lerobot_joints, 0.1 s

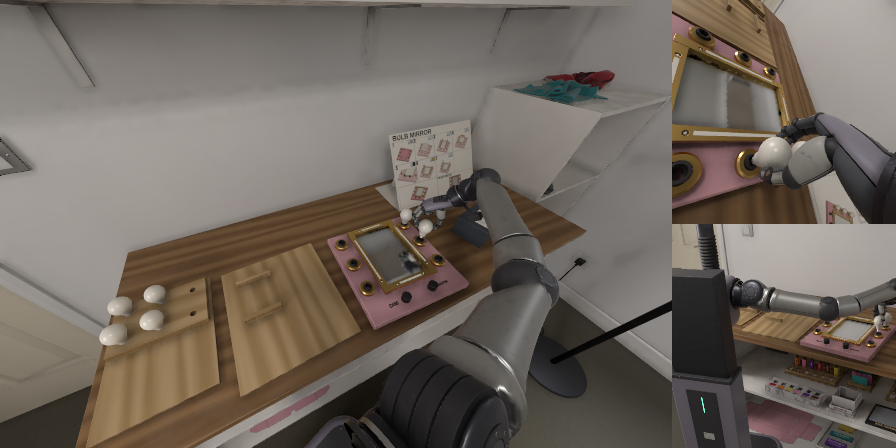R joints 147 101 51 53 -72 -87 -73, 328 -611 109, 0 1 -100, 88 47 1, 39, tips 12 12 104, 20 64 105, 5 64 105, -9 36 48. Torso joints 701. Base. Head -40 43. Camera 113 -57 599, 56 -47 -68, -64 -76 0
{"j1.pos": 146.7, "j2.pos": 101.4, "j3.pos": 51.2, "j4.pos": 52.7, "j5.pos": -72.3, "j6.pos": -87.0, "j7.pos": -72.6, "grip.pos": 48, "thumb_x.pos": 12.5, "thumb_y.pos": 12.5, "thumb_z.pos": 104.5, "index_x.pos": 20.2, "index_y.pos": 63.8, "index_z.pos": 105.4, "middle_x.pos": 5.0, "middle_y.pos": 63.9, "middle_z.pos": 105.2, "ring_x.pos": -8.7, "ring_y.pos": 35.5, "ring_z.pos": 47.7, "t1.pos": 700.9, "forward.pos": 0.0, "left.pos": 0.0, "turn_left.pos": 0.0, "pan.pos": -40.1, "tilt.pos": 42.9}

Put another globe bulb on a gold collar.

{"j1.pos": 146.7, "j2.pos": 101.2, "j3.pos": 50.2, "j4.pos": 52.0, "j5.pos": -71.8, "j6.pos": -86.3, "j7.pos": -73.3, "grip.pos": 30, "thumb_x.pos": 13.5, "thumb_y.pos": 29.3, "thumb_z.pos": 101.5, "index_x.pos": 19.1, "index_y.pos": 55.2, "index_z.pos": 103.4, "middle_x.pos": 5.0, "middle_y.pos": 55.3, "middle_z.pos": 103.1, "ring_x.pos": -8.7, "ring_y.pos": 35.6, "ring_z.pos": 47.6, "t1.pos": 700.9, "forward.pos": 0.0, "left.pos": 0.0, "turn_left.pos": 0.0, "pan.pos": -40.1, "tilt.pos": 42.9}
